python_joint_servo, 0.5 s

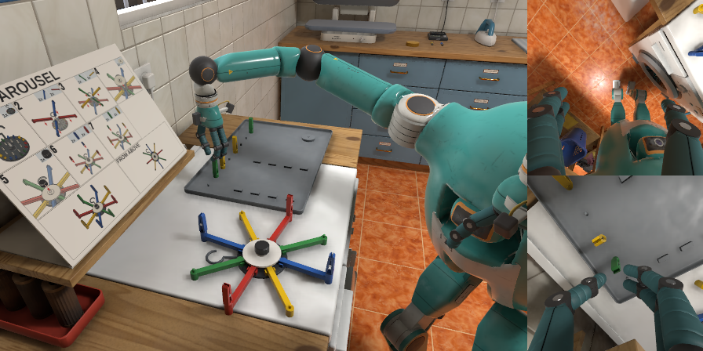R joints 102 104 -77 75 -75 91 72, 465 -589 86, -1 0 -100, -23 97 0, 23, tips 0 -21 145, 12 20 146, -12 19 146. L joints 118 64 -43 124 -58 112 6, 346 136 206, 0 0 -100, 0 -100 0, 126, tips 0 75 145, 12 -74 147, -12 -74 147. Torso joints 381. Base. Camera 807 272 589, -43 -73 -54, -86 51 -1
right.servo_j([1.787, 1.823, -1.347, 1.310, -1.310, 1.596, 1.263])
right.gripper.move(0.023)
right.move_thumb(0.000, -0.021, 0.145)
right.move_index(0.012, 0.020, 0.146)
right.move_middle(-0.012, 0.019, 0.146)
left.servo_j([2.058, 1.117, -0.750, 2.161, -1.018, 1.956, 0.106])
left.gripper.move(0.126)
left.move_thumb(0.000, 0.075, 0.145)
left.move_index(0.012, -0.074, 0.147)
left.move_middle(-0.012, -0.074, 0.147)
torso.move(0.381)
base.move(0.000, 0.000, 0.000)

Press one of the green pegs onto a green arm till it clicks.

right.servo_j([1.728, 1.827, -1.370, 1.349, -1.292, 1.501, 1.292])
right.gripper.move(0.014)
right.move_thumb(0.000, -0.016, 0.145)
right.move_index(0.012, 0.015, 0.146)
right.move_middle(-0.012, 0.015, 0.146)
